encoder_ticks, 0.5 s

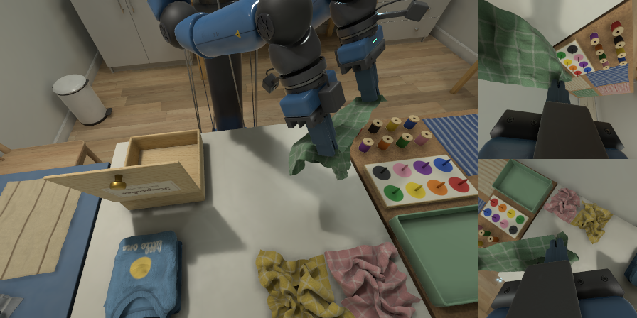R joints -34 29 87 4 -83 -8, 596 152 291, 41 37 -84, 67 -74 0, 2. L joints -1 -2 130 -22 -102 -147, 468 296 290, 41 37 -84, -67 74 0, 2. Torso joints 789. Base. Camera 826 -25 609, -58 4 -81, 12 99 -4
1662,2380,3032,2099,1107,1960,2,2042,2025,3532,1794,891,373,2,789,0,0,2048

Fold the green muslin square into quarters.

1667,2327,3050,2107,1170,1951,2,2007,1969,3515,1762,970,425,4,789,0,0,2048
